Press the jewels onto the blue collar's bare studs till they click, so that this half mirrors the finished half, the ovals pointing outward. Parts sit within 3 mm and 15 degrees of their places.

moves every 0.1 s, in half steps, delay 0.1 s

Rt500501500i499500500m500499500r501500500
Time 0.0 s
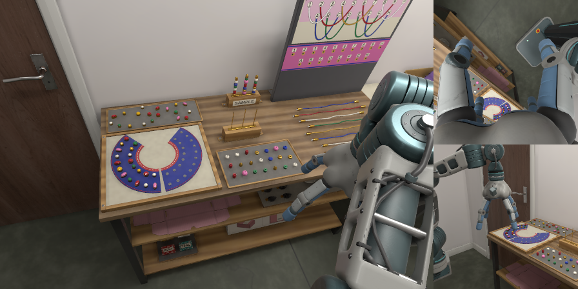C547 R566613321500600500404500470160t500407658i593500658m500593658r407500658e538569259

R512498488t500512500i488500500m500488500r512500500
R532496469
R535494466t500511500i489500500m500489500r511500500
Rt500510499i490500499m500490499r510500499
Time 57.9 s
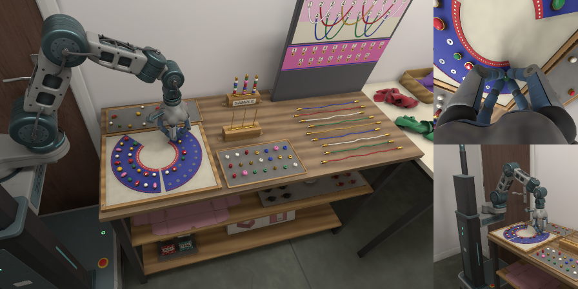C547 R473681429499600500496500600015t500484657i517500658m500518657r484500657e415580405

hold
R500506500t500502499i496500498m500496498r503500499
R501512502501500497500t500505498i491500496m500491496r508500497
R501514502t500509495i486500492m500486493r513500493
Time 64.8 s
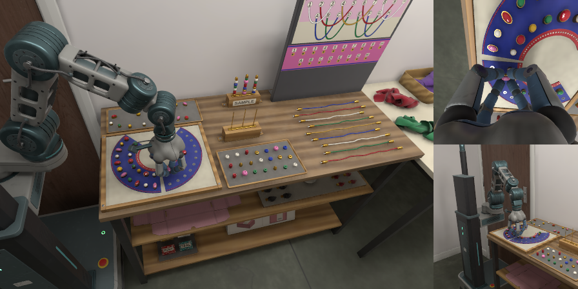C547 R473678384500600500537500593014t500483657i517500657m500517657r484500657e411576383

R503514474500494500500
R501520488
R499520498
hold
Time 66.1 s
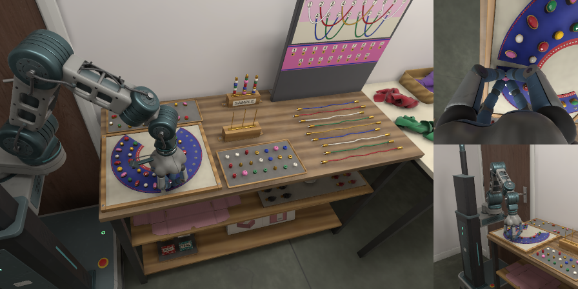C547 R474683378500600500533500594011t500485656i515500656m500515656r486500657e414578379

R500514500t500501500i494499497m500497498r503499498
R500520500i493499497r502499499
R500520500
Ri493500497m500495498r504500498
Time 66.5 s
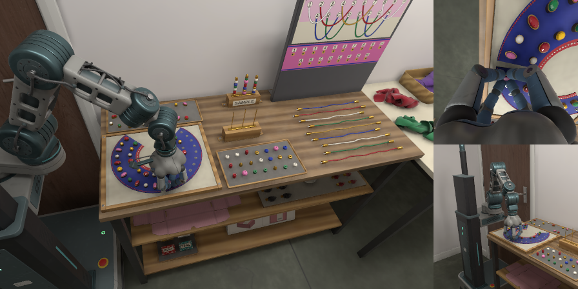C547 R474684378501600500533500594010t500486655i516500657m500514656r487500655e415578379

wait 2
R500504500t500501500i497500499m500498499r502500500
R500488500t500501500i499500500m500500499r500500501
R499474503501502502500t500499500i501500500m500501500r499500500
R493464508500504500500i501500500m500501500
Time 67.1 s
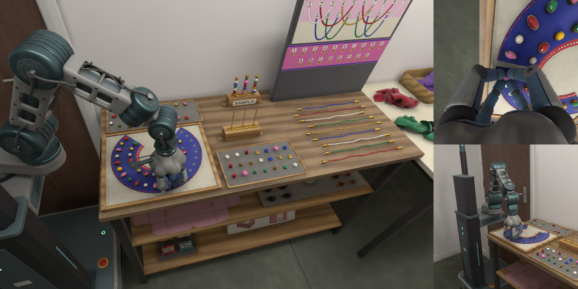C547 R474683378500600500533500594010t500486656i516500657m500514655r487500656e414578380

R478472524500506500500t500497501i503500501m500502502r496500501
R461486543500508500500t500497501m500503501r496500501
R443494563500508500500m500503502r496500502
R430498576500508500500t500498501m500503501r497500501
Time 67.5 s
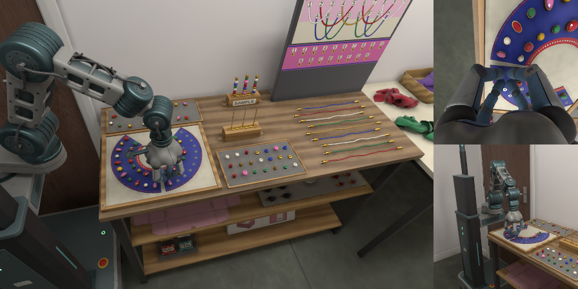C547 R470677383500600500537500593013t500483656i518500657m500516656r485500656e408575382

R424500583501508502500i501500500
R425500585501508502500r498500501
R424500583501508502500
R422500584500508500500
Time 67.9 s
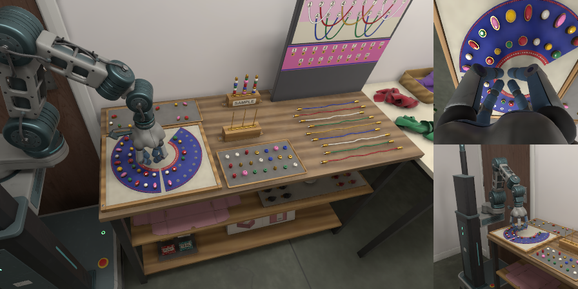C547 R455677399500600500543500590018t500482657i519500658m500518657r482500657e396571390

R422500584500508500500e446494526
R424500583501508502500
R426500582501508502500
R424502583501508502500
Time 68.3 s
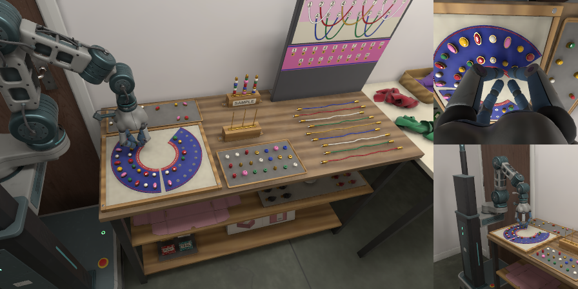C547 R438677417501600500548500588018t500482657i519500657m500519657r481500658e383569396

R422504584501510502500
R426510582501510502500
R435514573501508502500
R444518560501508502500
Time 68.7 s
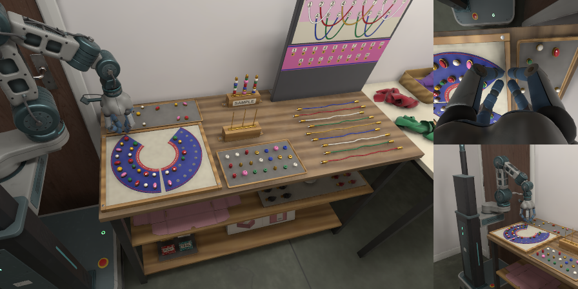C547 R422678435501600500554500584018t500482657i519500657m500519657r481500658e374569403

R459520544501508502500
R474518528500508500500
R487510515
R495504504
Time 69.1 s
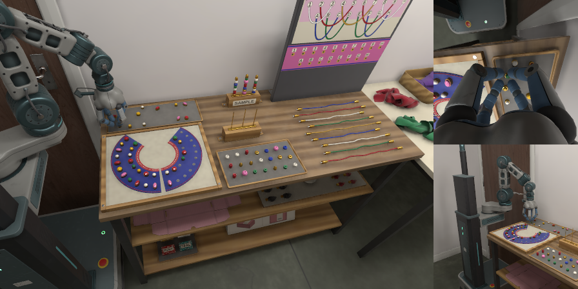C547 R413682445500600500559500581018t500482657i519500658m500519657r481500658e372569409

hold
hold
R513510500
R523520502501500502500
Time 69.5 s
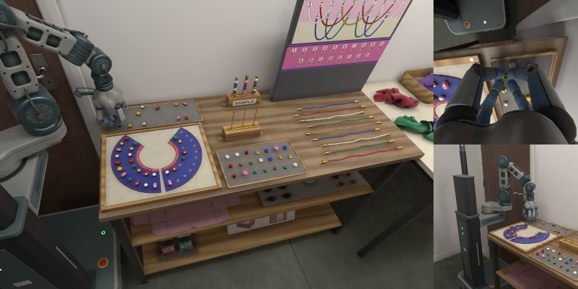C547 R412683445500600500560500580018t500482657i519500658m500519657r481500658e372569410

R519524502
R506520499
R499512498
hold
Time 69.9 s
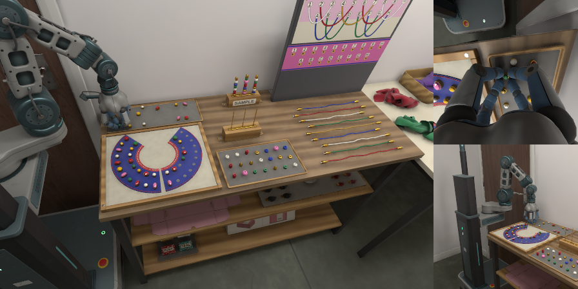C547 R415687446499600500560500580018t500482657i519500658m500519657r481500658e378569413

hold
Rt500504500i495500500m500496500r504500500
hold
Rt500505500i495500500m500496500r505500500
Rt500505500i495500500m500496500r505500500
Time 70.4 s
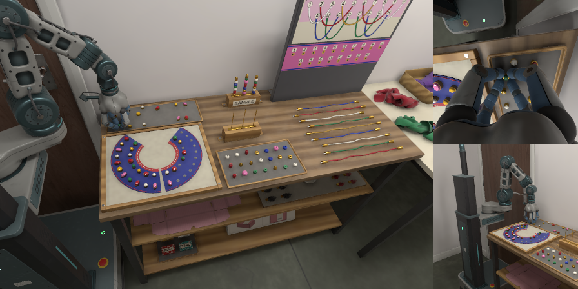C547 R416687446500600500560500580013t500484657i516500657m500516657r484500657e378569413

Rt500501500i499500500m500495500r505500500
Ri498500499m500498499r502500499
Rt500500499
R500498500t500501499r500500499
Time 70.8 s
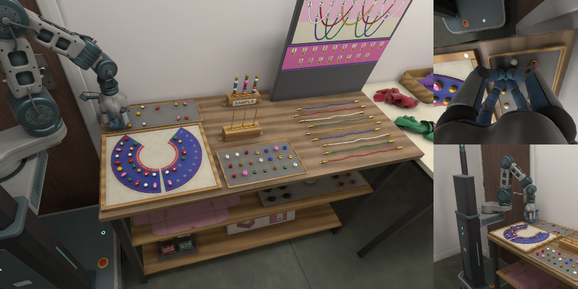C547 R416687446500600500560500580010t500485658i515500658m500514658r486500658e378569413

R500488500
R502470499r501500499
R508458494r502500499
R526458481
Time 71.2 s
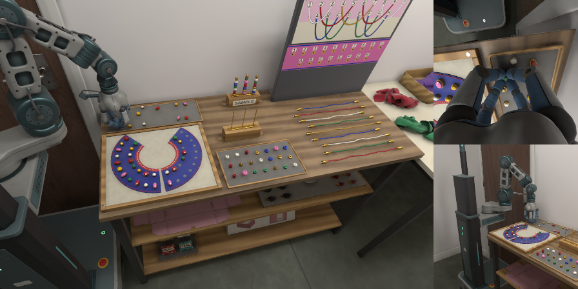C547 R416684446499600500560500580011t500486657i515500658m500515657r485500658e376569412

R546466467
R568482452
R584494440
R591500435
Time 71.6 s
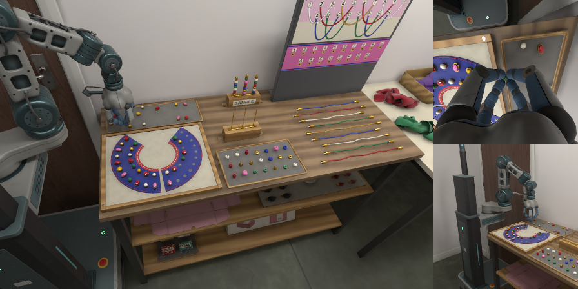C547 R425677439500600500560500580010t500486657i515500658m500515657r485500657e377569406

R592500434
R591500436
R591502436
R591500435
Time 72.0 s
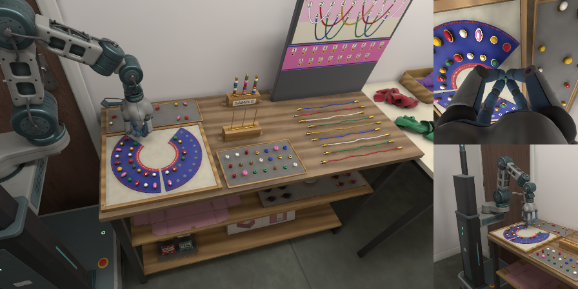C547 R444677425499600500560500580010t500486657i515500658m500515657r485500657e390570403

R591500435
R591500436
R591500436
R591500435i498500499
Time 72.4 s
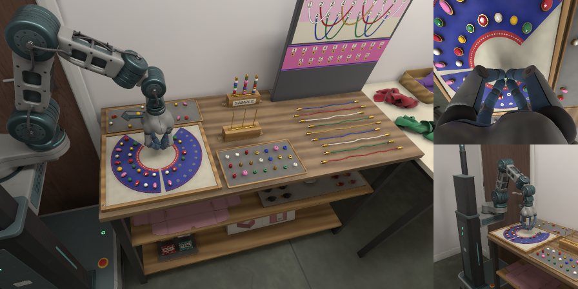C547 R464677412499600500560500580009t500486657i514500657m500514657r486500657e405574398

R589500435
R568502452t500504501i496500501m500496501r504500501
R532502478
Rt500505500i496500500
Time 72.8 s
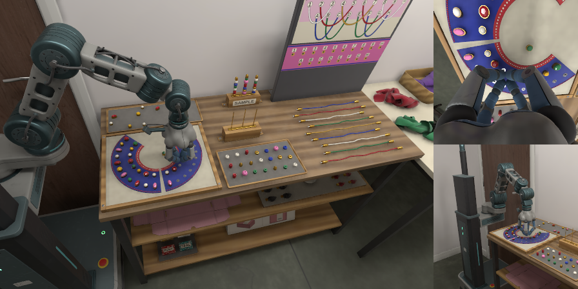C547 R482677399499600501560500580008t500487657i512500657m500513657r487500657e418580392

Rt500507499i494500499m500494499r506500499
R496500502500500500500t500494499i507500499m500506499r494500499
R486498507t500492499m500507499r493500499
R468498517
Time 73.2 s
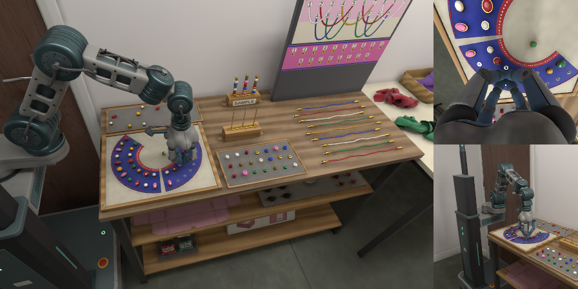C547 R482677398499600500560500580005t500488659i512500659m500512659r488500659e418581392

R448498529
R436500537499500498500i502500500
R430502540
R436504537
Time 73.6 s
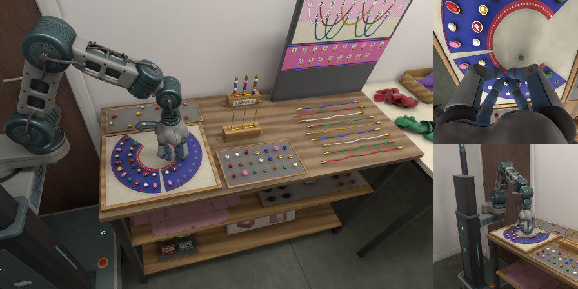C547 R473677404500600500560500580019t500481658i518500658m500519658r482500658e411576395

R451512528
R468516517
R486510507500500500500
hold
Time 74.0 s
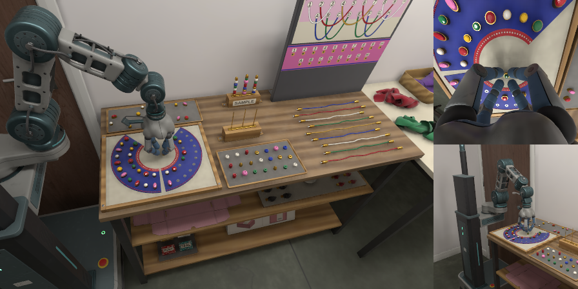C547 R462680410500600500560500580019t500481658i519500658m500519658r482500658e403574398

hold
hold
R513512500
R523522502
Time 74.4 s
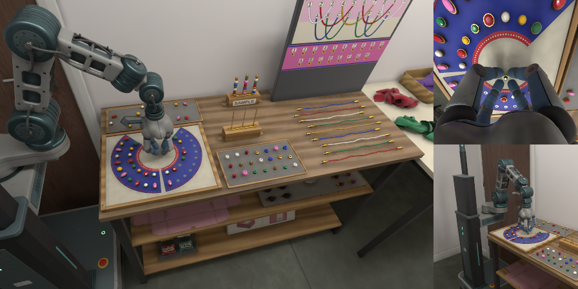C547 R462680410500600500560500580019t500481658i519500658m500519658r482500658e403573398

R519526502
R507522501
R500512500500500500500
hold
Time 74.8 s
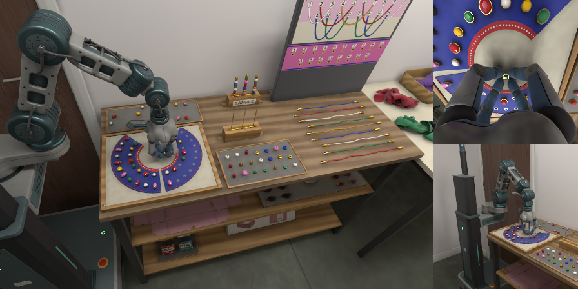C547 R465684410500600500560500580019t500481658i519500658m500519658r482500658e408576399

Rr499500500
hold
Rt500505500i495500500m500495500r505500500
hold
Rt500506500i495500500m500495500
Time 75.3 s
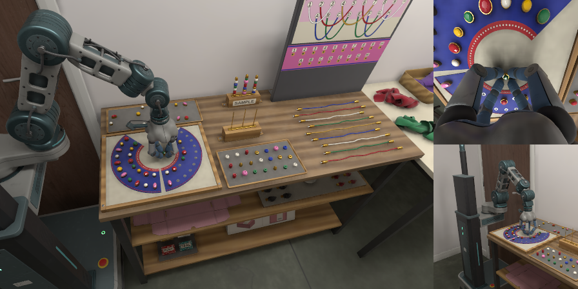C547 R465684410500600500560500580018t500482658i518500658m500518658r482500658e408576399

R498506501t500506500i495500500m500494500r505500500
Rt500502499i498500499m500497499r502500499
Ri498500498r503500498
R498506501r502500498
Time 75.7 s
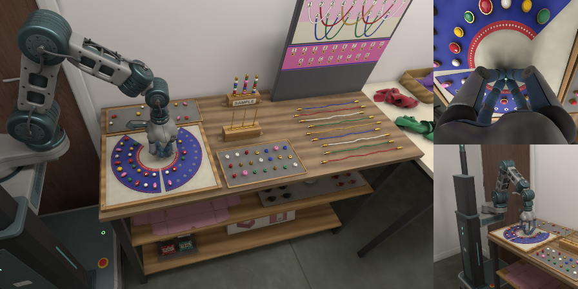C547 R465684410500600500560500580009t500486659i515500658m500515659r486500658e408576399

R498498501
R497488499
R501472497
R508462494
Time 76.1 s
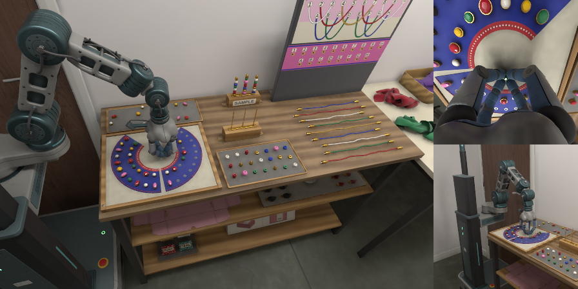C547 R465683410500600500560500580010t500486658i515500657m500515658r486500657e408575399

R527470483
R547484469
R568496452
R580500444
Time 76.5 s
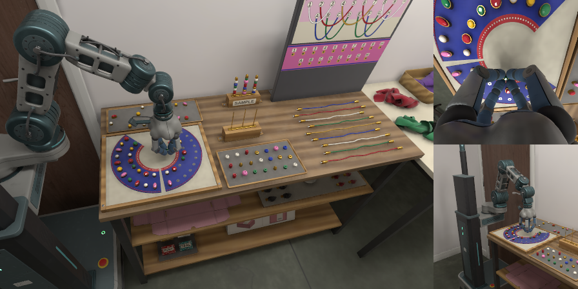C547 R470677407500600500560500580010t500486658i515500657m500515658r486500657e409576397

R578504445
R567506455
R547508469
R530512479
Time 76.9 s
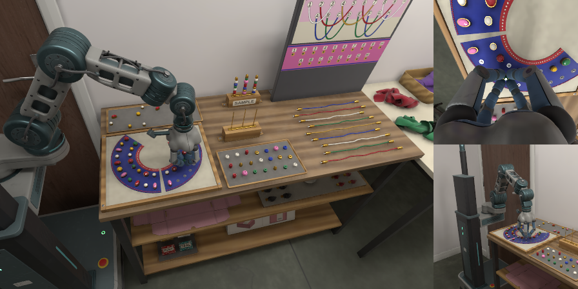C547 R486678396499600500560500580010t500486658i515500657m500515658r486500657e421583392

R515518490
R505520497
R500514500
hold
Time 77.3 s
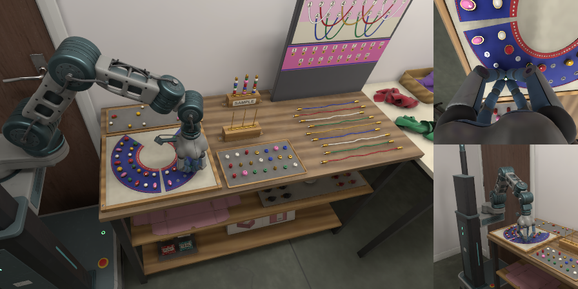C547 R490681393500600500560500580010t500486658i515500657m500515658r486500657e425586390

hold
hold
Rt500504498i494500498m500493496r506500497
R497502499t500507496i489500495m500488493r511500494
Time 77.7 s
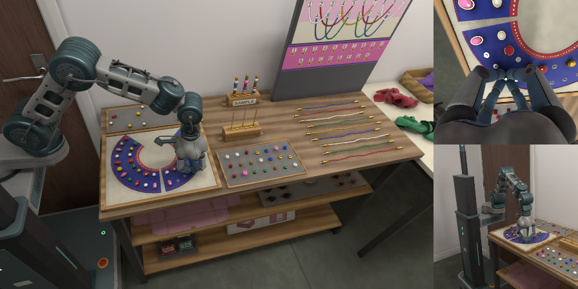C547 R490682393500600500560500580010t500486658i515500657m500515658r486500657e425586390

R497506499t500510495i485500493m500484491r515500492
R500508500
R500510500i487500493m500486492
R500510500t500504498i494500497m500492496r507500497
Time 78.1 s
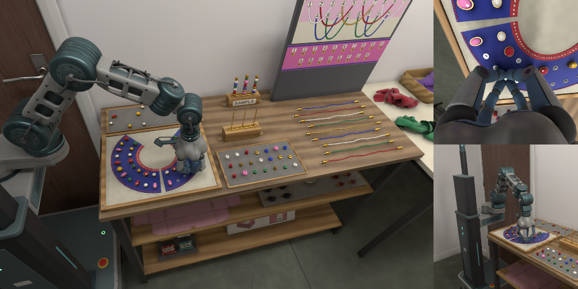C547 R490683393500600500560500580007t500487657i513500657m500513657r487500657e425586390

R500516500m500493496r506500497
R500520500i494500497
hold
R500518500t500506498i491500496m500491496r509500496
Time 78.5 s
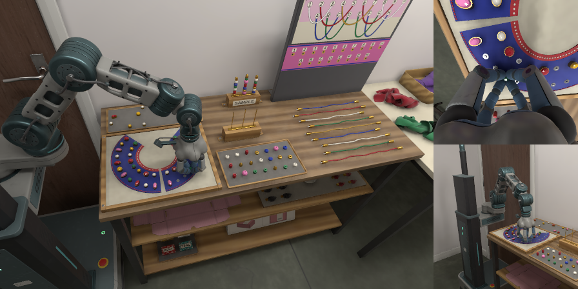C547 R490684393500600500560500580008t500487657i514500657m500514657r487500657e426586390

Rt500506497i489500495m500490495r510500495
Rt500507496i488500494m500488494r511500494
R500514500t500506498i491500496m500491496r509500496
R500502500t500502500i497500499m500497499r503500499
R498488501t500499500i501500500m500501500r499500500
R497474504t500497500i503500500m500503500r497500500
R493462508t500494500i506500500m500505500r495500500
